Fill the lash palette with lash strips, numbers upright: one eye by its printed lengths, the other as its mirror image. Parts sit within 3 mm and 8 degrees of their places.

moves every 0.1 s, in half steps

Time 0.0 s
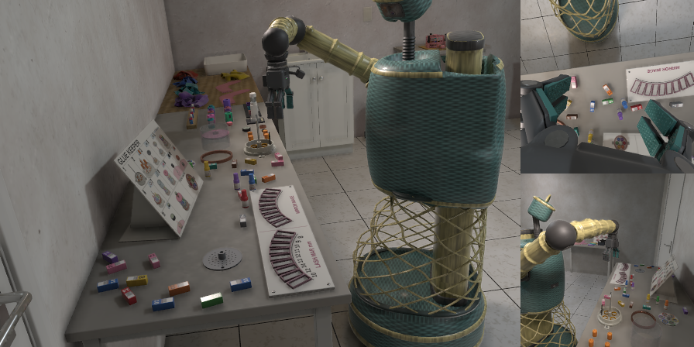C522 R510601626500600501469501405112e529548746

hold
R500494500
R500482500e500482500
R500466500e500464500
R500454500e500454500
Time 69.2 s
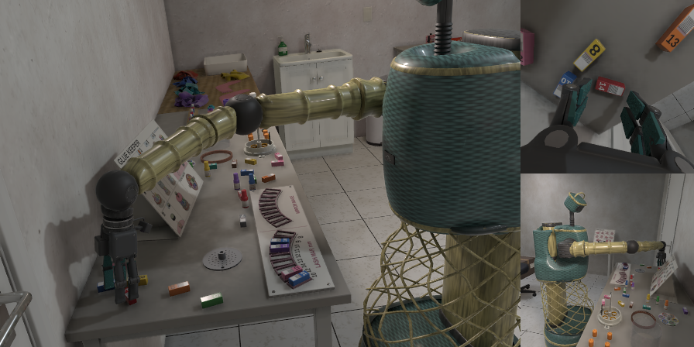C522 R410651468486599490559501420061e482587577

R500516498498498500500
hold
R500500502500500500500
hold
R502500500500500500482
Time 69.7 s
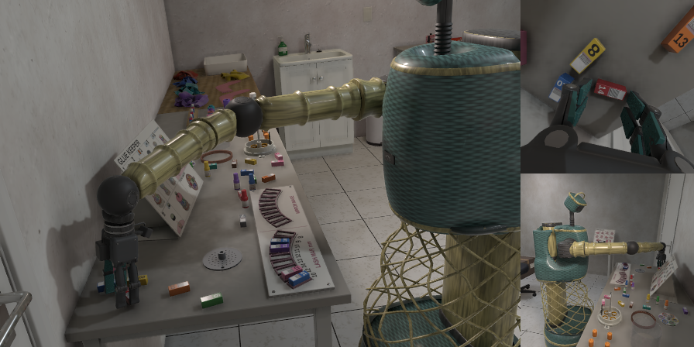C522 R410653468486598490560500420061e481588577

hold
hold
hold
hold
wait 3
R502490500500502500500
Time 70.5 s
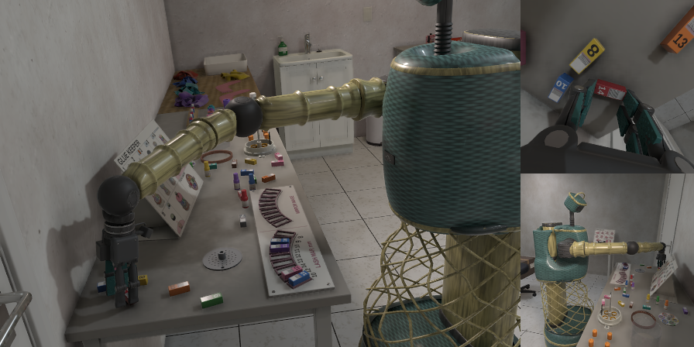C522 R410653468486598490560500420047e481588577

R508478501500504500500
R527458505502516498500
R551448509504530498500
R578458514504544498500
R601478519506556497500
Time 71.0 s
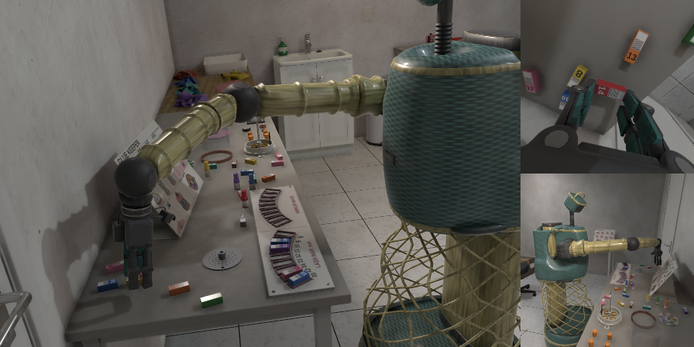C522 R424643470484599496536501407047e480579583

R611492522506564497500
R617498522506566499500
R623500521506568501500
R623500523506570503500e505468508
R623498523505572506500
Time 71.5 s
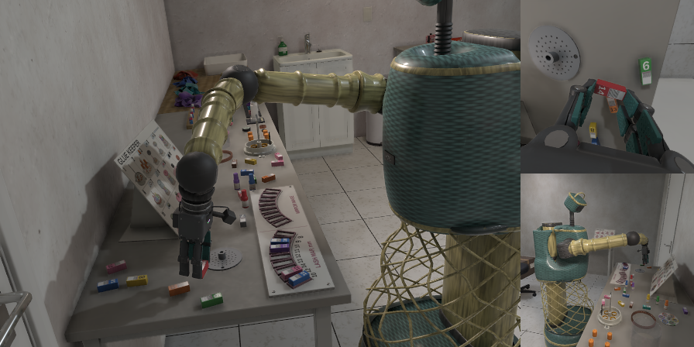C522 R456642477482598510473505404047e480567590

R623500523505572510500
R625500523505572512500
R625500523505570513500
R623498523505570513500
R619500522506566515500
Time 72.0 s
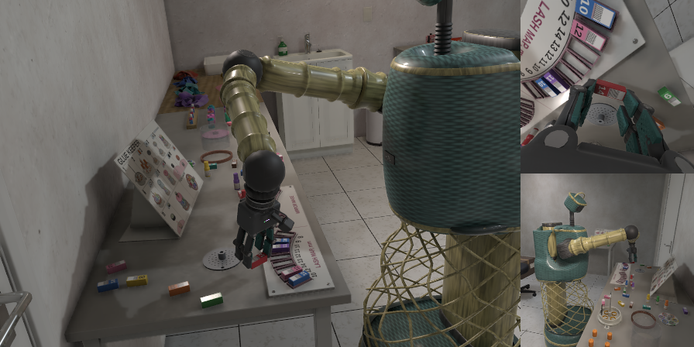C522 R489642483481595526419500441047e484556585

R600504517504556516500
R578508514503544514500
R547512509501528508500
R522516502500512502500
R508514499
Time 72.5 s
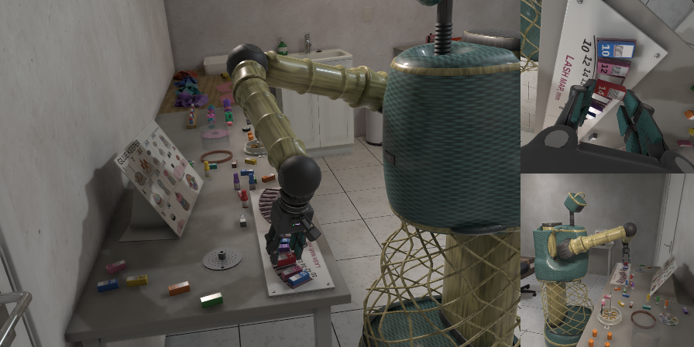C522 R504645486481593533406492466047e488552579

R502508500
hold
hold
R500502500
hold
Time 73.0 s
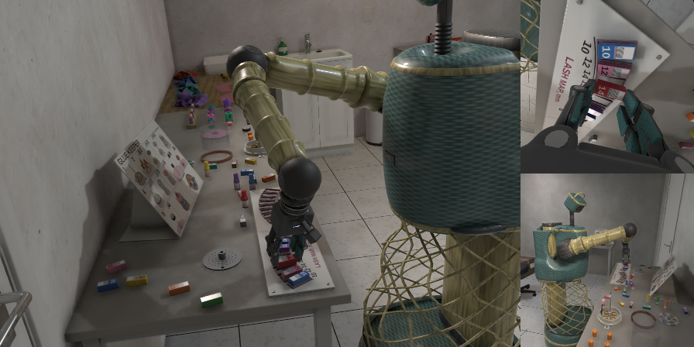C522 R504646486481593533406493466047e488553579

hold
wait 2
R500506500
R500510500502500500500
R500510500
R500508500
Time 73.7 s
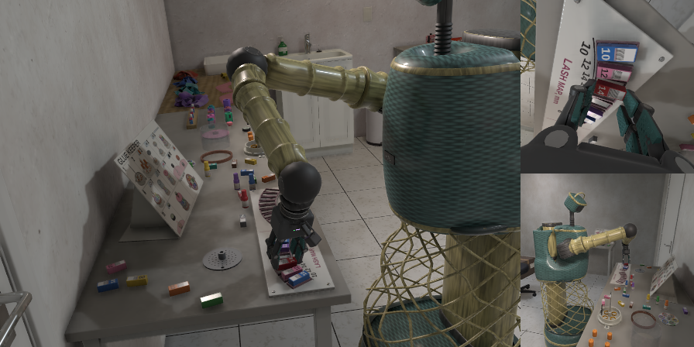C522 R504648486481592533406493466047e488554578

R502506500
R502504500
R504502498
R506500497
R506500497
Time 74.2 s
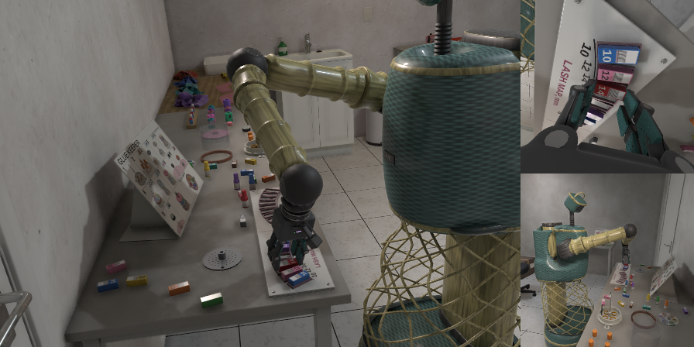C522 R504649486481592534406493466047e488554577

R506502495498498500500
R504504498494498497500
R502506500489500491500
R498510502487500487500
R498510502484498486500
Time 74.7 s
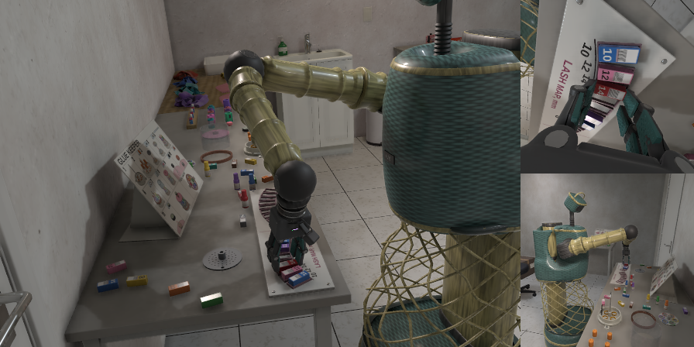C522 R504650486486595526406496465047e485556582

R498508500482498486500
R498506502485500488500e477532547
R498504502489500491500
R500502500
hold
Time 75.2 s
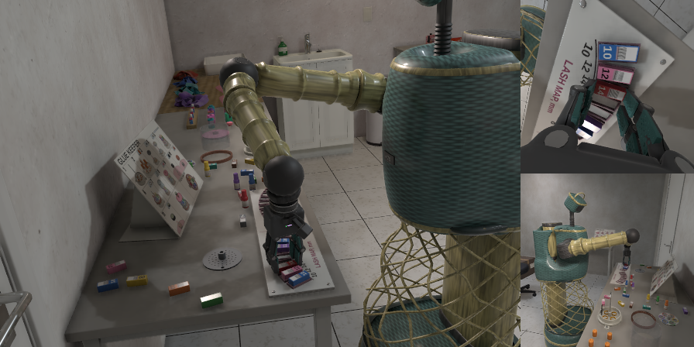C522 R503651487494598517406500465047e481562592

hold
R502500498500500500510
R502500498500500498509
hold
hold
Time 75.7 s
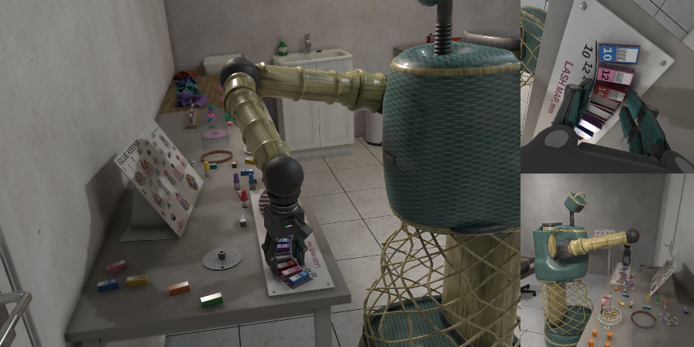C522 R503651487494598517406501465056e481562591

hold
R498494500
R498484500500502502505
R492470499498512502500
R483456494496526504500
R469460491495546507500
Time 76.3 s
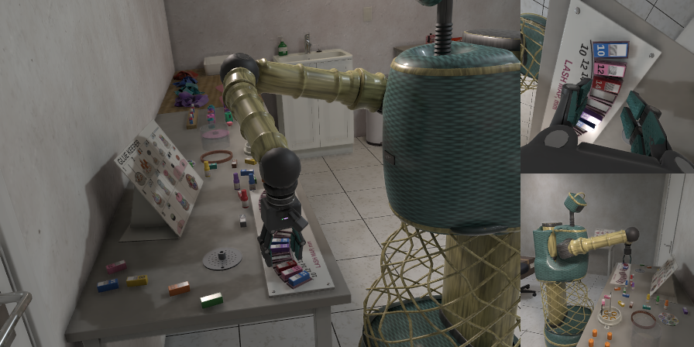C522 R501645486494599516403498475061e481558593

R459476488495564509500
R450492485493574509500
R446500484491578509500
R444500484491580509500
R446498484493582509500
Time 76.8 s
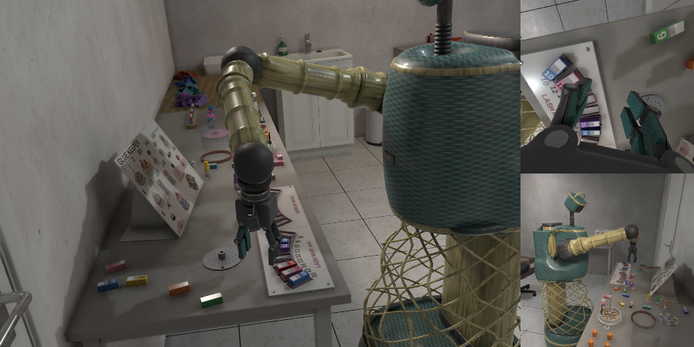C522 R488642482496599512410491543061e483554593

R446500484493584509500
R444500484493582509500
R444500484493580507500
R444500484493582507500
R444500484492584505500
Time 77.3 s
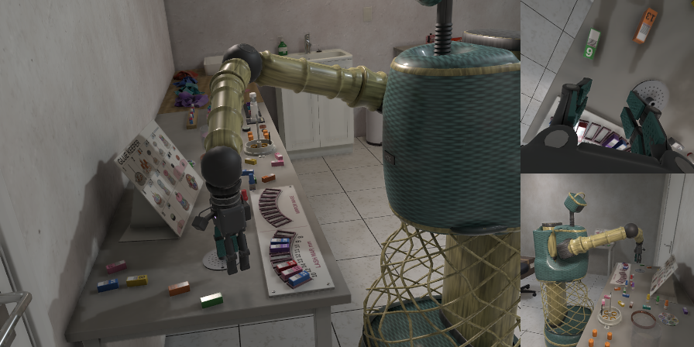C522 R472642478497600509468491594061e484553589

R446500484492584505500
R446500486494582505500e502504486
R444500484494582505500
R442500486494582503500
R444500486494582503500
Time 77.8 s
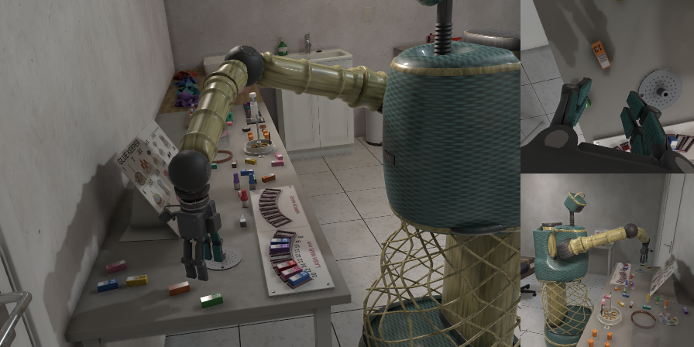C522 R457642473499600504545497589061e485554585

R448500485496580502500
R448500485496580500500
R454502487496568500500
R463508492496554500500
R477512494498536502500
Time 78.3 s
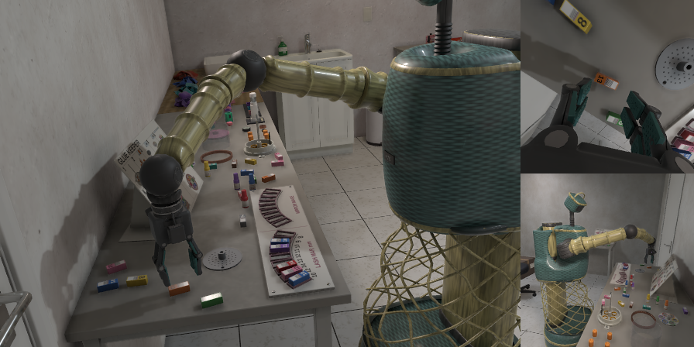C522 R444643470501600501591499541061e487556579

R490516497498516502500
R498514498500504500500
R500508500
R500502500500500500500
hold
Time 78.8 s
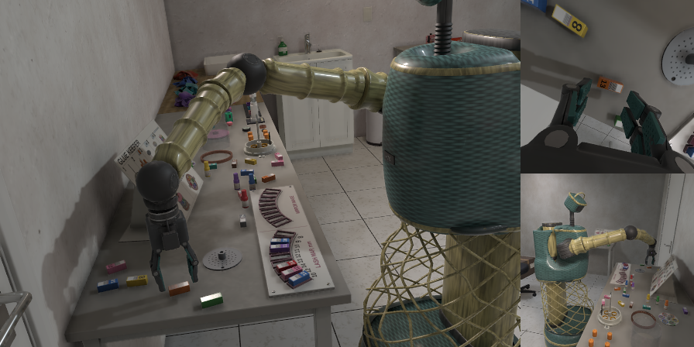C522 R442646469500600500594499534061e487558578

hold
hold
R500508500
R502516500
R502528500500502500500
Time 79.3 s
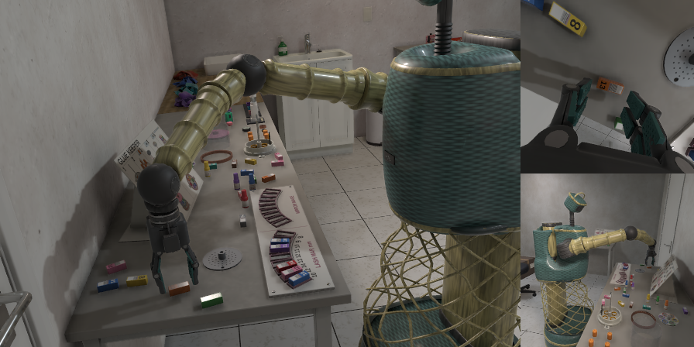C522 R442648469500600500594500534061e486558578

R500534502
R500526502
R500512500
R500504500
hold
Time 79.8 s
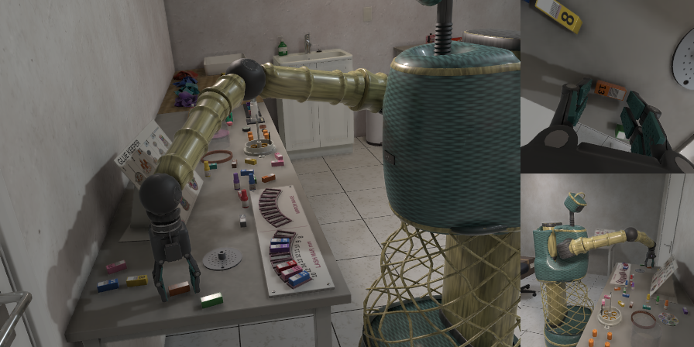C522 R442653470500600500594500533061e486561577

R500500500500500500482
hold
hold
hold
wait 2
R502490500
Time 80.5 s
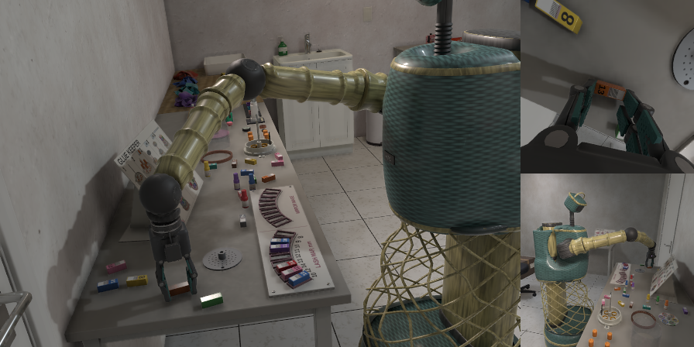C522 R442653470500600500594499533047e486561577

R506476501500494502500
R515458506500478502500
R525448511502462502500
R540462516504442502500
R552480519506426501500
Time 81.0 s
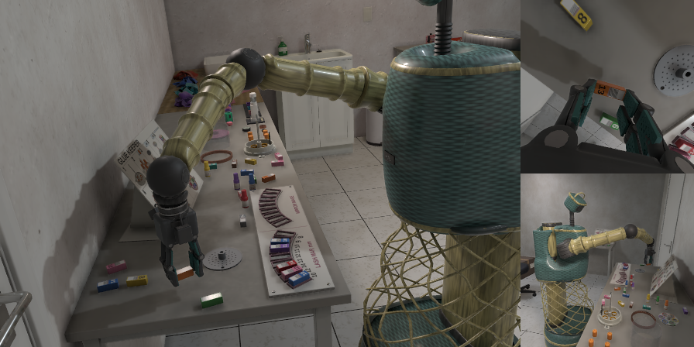C522 R448643472498600502581501558047e486554582

R558494520508418499500
R561498522508414499500
R561500522508414497500
R561498524510414497500
R561500524510414497500
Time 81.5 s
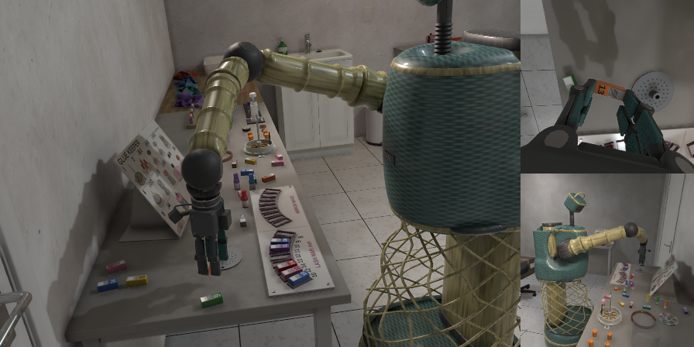C522 R464643478495600507514494599047e485551589

R561500522510414497500
R559500524512414495500
R559498524511414493500
R561500522511414493500
R561500524511414493500
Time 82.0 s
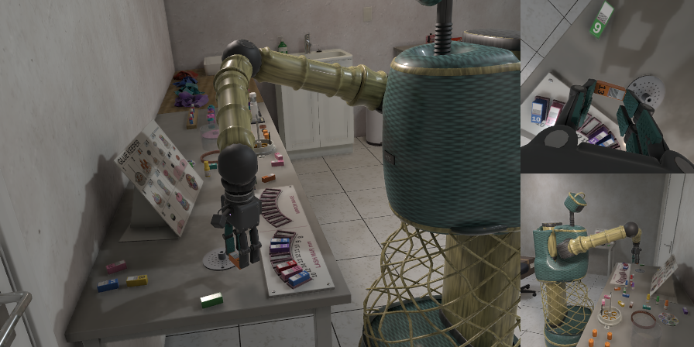C522 R481643485492599512436486576047e484550594

R561500524513414493500
R557500524513414491500
R557500522515416490500
R557500522515420490500
R548502519513434491500e496512500
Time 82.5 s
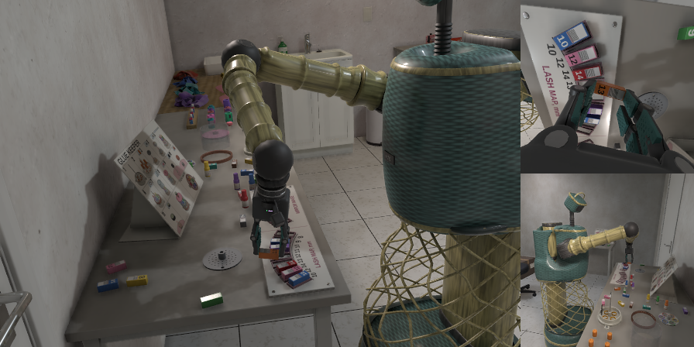C522 R497643491488598517401487504047e483550596

R536508514509450491500
R519514508506470495500
R508518503502488498500
R504514500
R500508500500500500500
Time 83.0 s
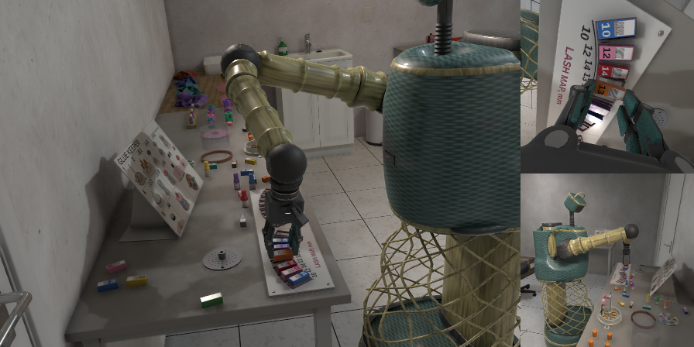C522 R502646493488598518403492478047e482554596

hold
hold
hold
R500502500500498500500
R498506502
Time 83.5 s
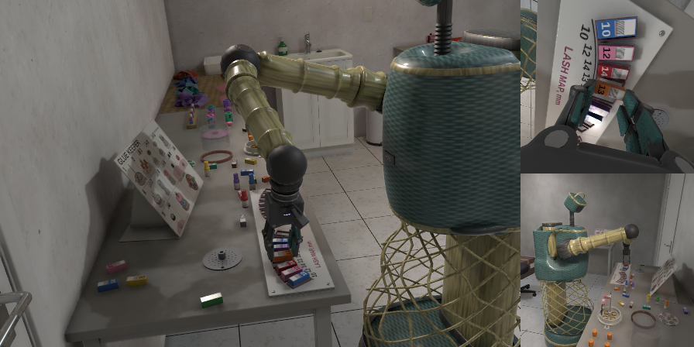C522 R502647493488598518403492477047e482554595

R498508502500498498500
R498510500
R500508500
R502506498
R504502498
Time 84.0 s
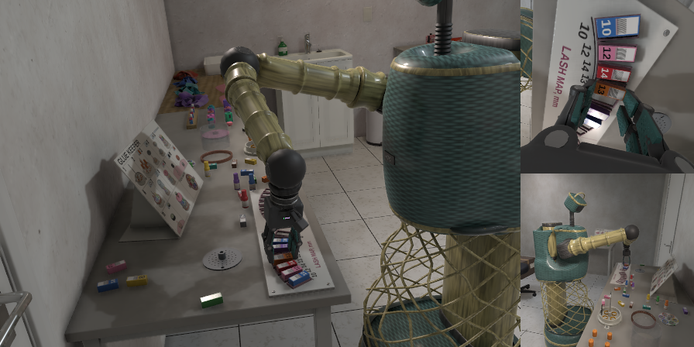C522 R502649493488598518403493477047e482555596

R506500497
R506500497
R504502498
R504502498498500498500
R502506500491500495500
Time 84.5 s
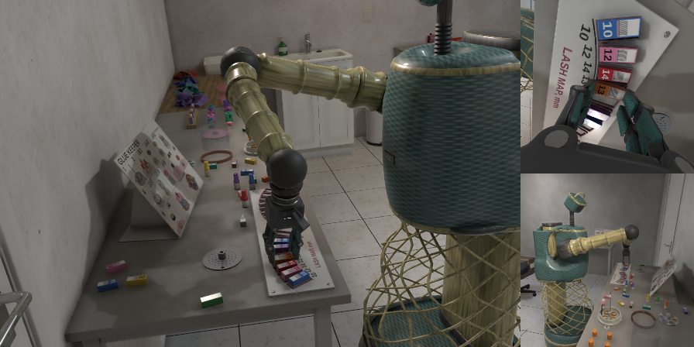C522 R502649493488598517403493477047e482555595

R500508502487498491500
R498510502485498490500
R498510502483498488500
R498508502483500488500
R498506504485500490500
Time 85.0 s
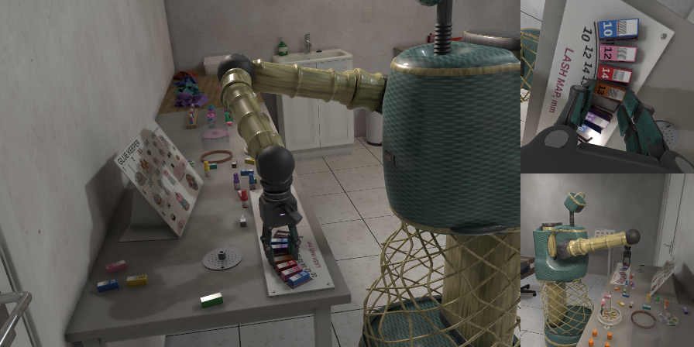C522 R501651494499600502403499477047e478562607

R498504502491500495500
hold
R500502500500500500500
hold
R500502500500500500510
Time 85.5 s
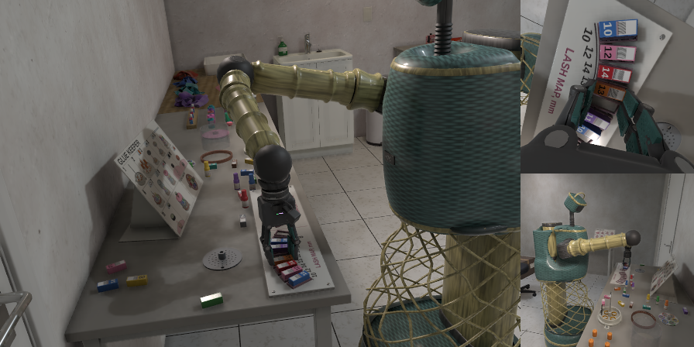C522 R501651494500600499403500477047e477563610

R500502500500500500509
hold
hold
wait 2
R500498500
R500492500500502500500
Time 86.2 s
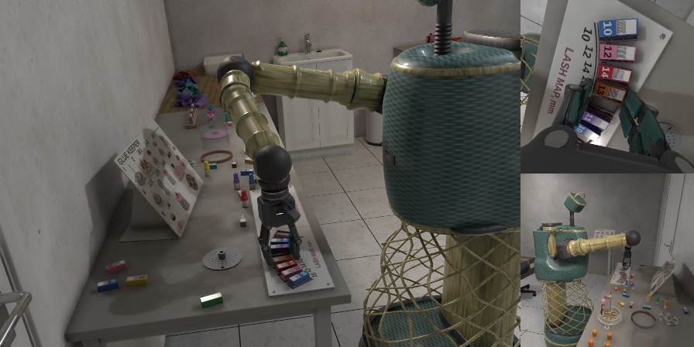C522 R501651495500600499403500477056e477564610

R496482500502504500505
R478462502502516502500
R458446502504532502500
R434454503506552503500
R412474505509568507500
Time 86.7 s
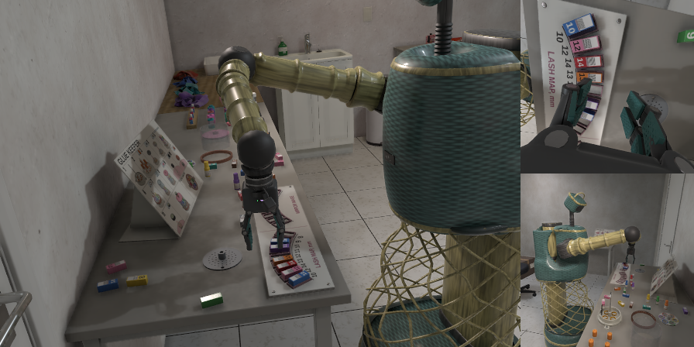C522 R489641495498600503400498508061e479557611

R398490507509578509500e507480491
R394496507507582511500e505490487
R392500509505582513500
R390500510506582517500
R392500507506582519500
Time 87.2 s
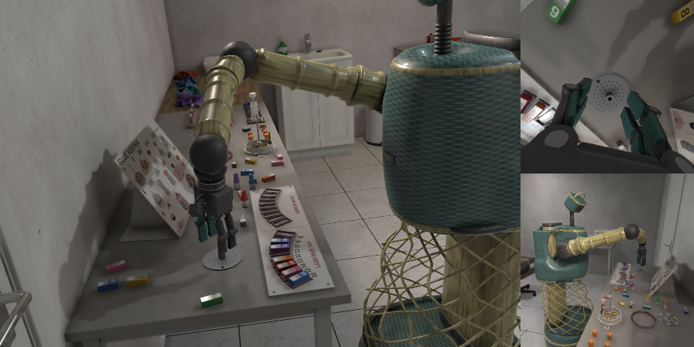C522 R460640498493599513435485575061e480553607

R392502505504582520500
R390502508504582522500
R392502509503580524500
R390500508501582526500
R390500508501582526500
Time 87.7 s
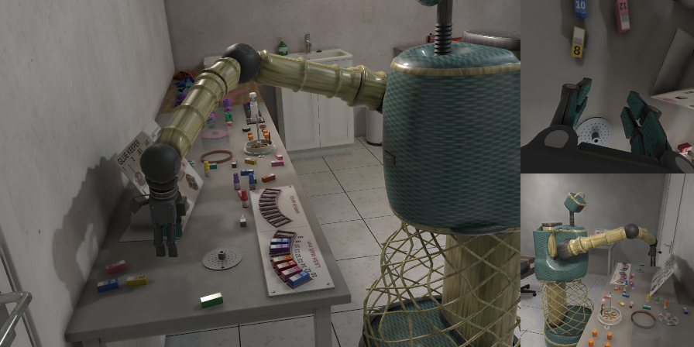C522 R430640500487596523511478597061e482553596

R392502507499578528500
R390502510499578530500
R392500509499576532500
R398502507497572532500
R414506505497560528500
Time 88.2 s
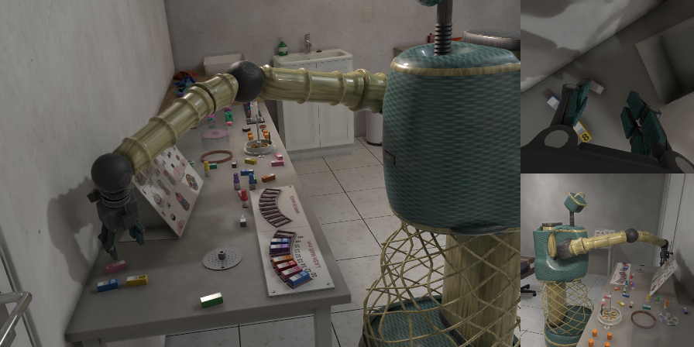C522 R402640502483593532576492564061e485563579

R434510505498546522500
R460516504500528516500
R484520500501510508500
R496514500500502504500
R500508500
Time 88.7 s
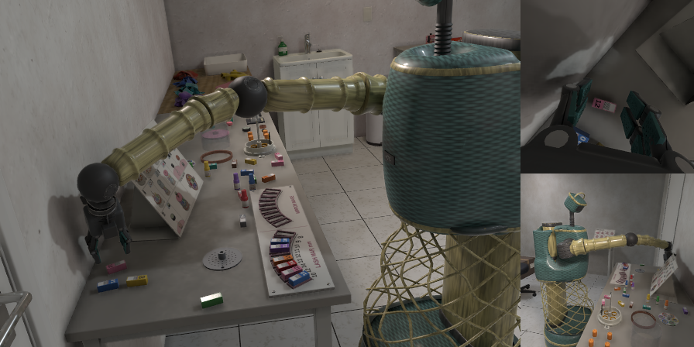C522 R395644503480592535587500549061e486572571

R500502500500500502500
hold
hold
R500500500
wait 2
R502508500
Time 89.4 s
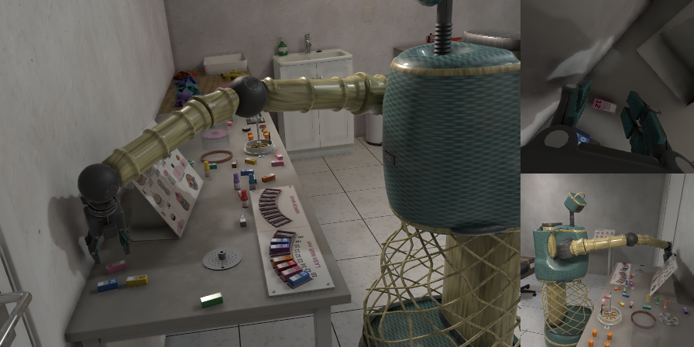C522 R394644503480591535587500549061e486572571

R502516500500502500500
R502526502500504500500
R502532502
R502526502500502500500
R502514500
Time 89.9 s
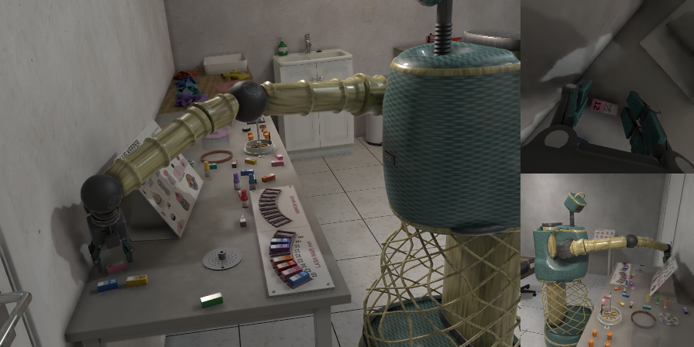C522 R395651503481591536588500547061e485575571

hold
hold
R500498500500500500482
hold
R500500500
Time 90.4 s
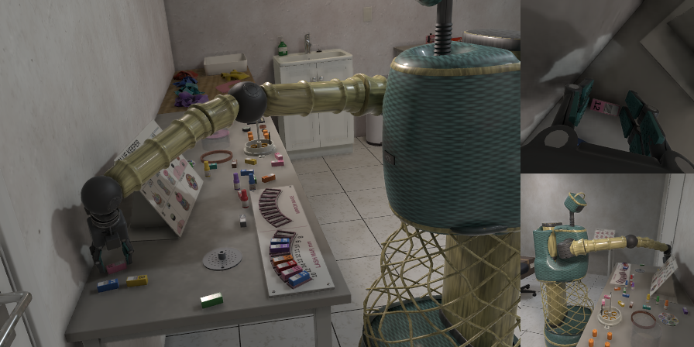C522 R395651503481591536588500547047e485576570

hold
hold
hold
R502492500500498500500
R508480499500496498500
R524456497499484494500
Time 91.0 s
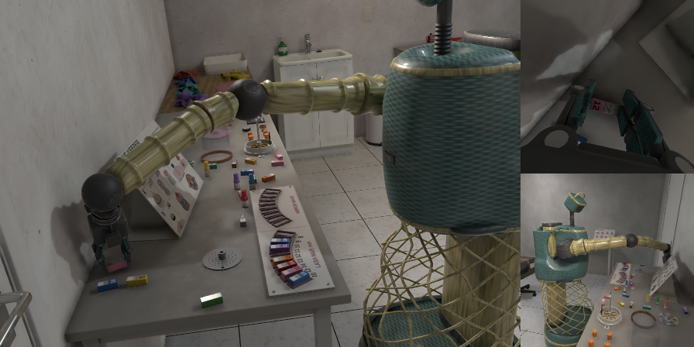C522 R396648502481592535587499550047e485574571

R542438498499470488500
R570440495498454480500
R591458490497438474500
R605478489497426472500
R612492490497422472500
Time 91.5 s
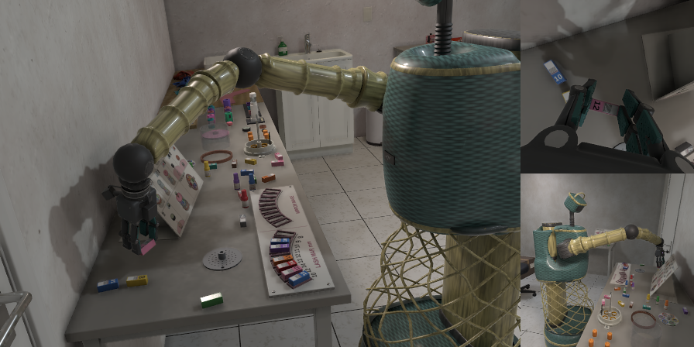C522 R418637501482595524547487588047e484555589

R614498492495420476500
R614498490494418479500
R614498490494418481500
R612500490494420483500
R612500490495418487500
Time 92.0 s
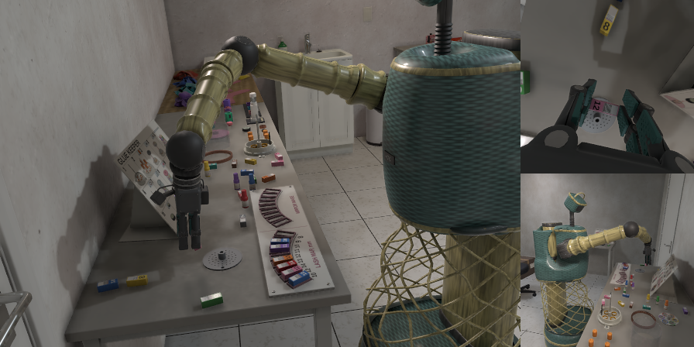C522 R449637498486599507470489595047e482549607

R612498490493416489500
R612498490491418493500
R612500490491418495500
R614502490492416497500
R610500490490418501500
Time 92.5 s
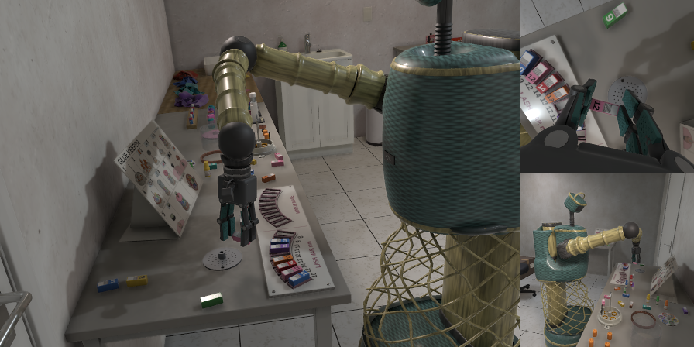C522 R479637496490599491411496546047e480550618

R606502493488420503500e491524525
R602508493488424505500e490528519
R582526493490440505500
R560540494494456505500
R534538496496476502500
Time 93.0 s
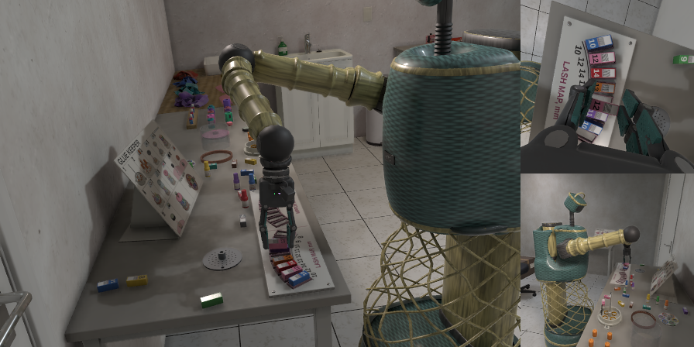C522 R501643495494598479401492492047e478556621

R514526499498490500500
R504512500
R502506500
hold
hold
hold
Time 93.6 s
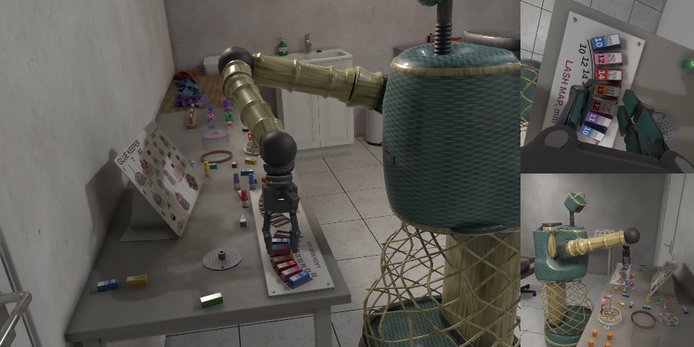C522 R502646495495598479401492490047e478558621

R500502500
R498506500
R496510500
R498510500
R500508500
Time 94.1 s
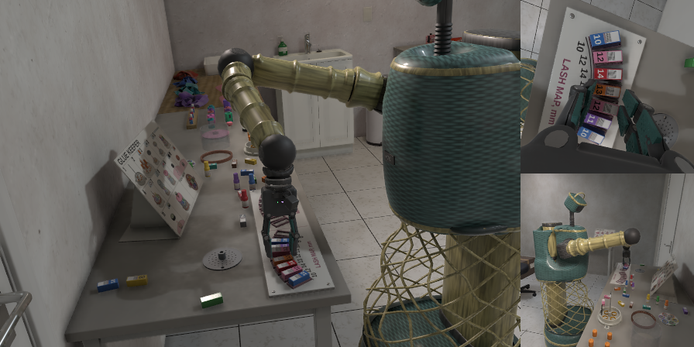C522 R501648495495598479401492490047e477559621

R502504498
R504502498
R506502497
R506500497
R504500496
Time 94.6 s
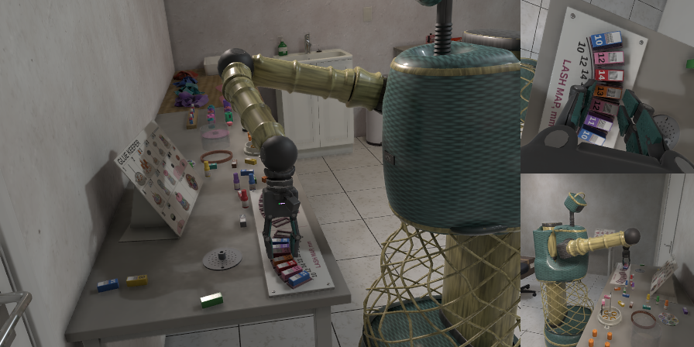C522 R502649494494598479401492490047e477559620

R504502498498498498500
R502504500492498497500
R500504502485500494500
R498506504481500490500
R498506504481500488500
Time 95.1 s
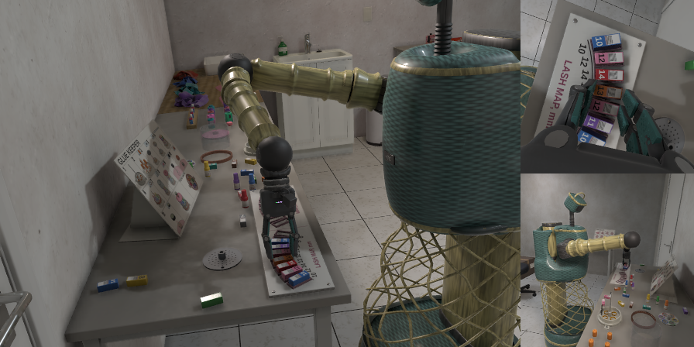C522 R501650495499595468401496490047e476564627

R499502506481500490500
R499502506485500494500
R500502504492500497500
R500500500498500498500
hold
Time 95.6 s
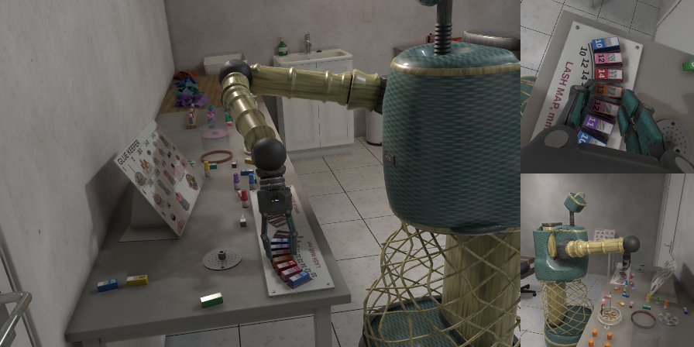C522 R501650496504591460401500490047e475570635

hold
R502500500500500500510
R502500500500500500509
R500500500
hold
hold
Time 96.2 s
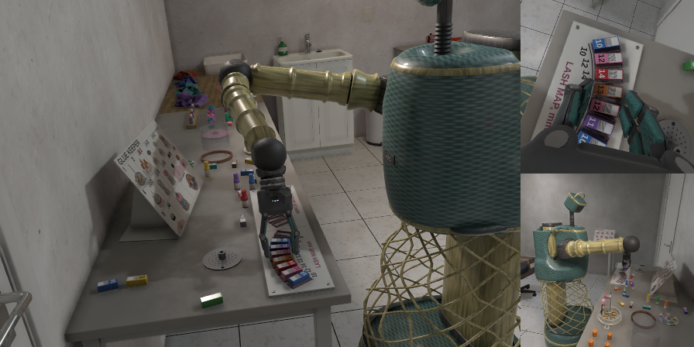C522 R501650496504591460401499490056e475570635

hold
R500496500
R498488498
R491478493502498500505
R476466480508496501500e501484476
R458462464513494505500e501480454
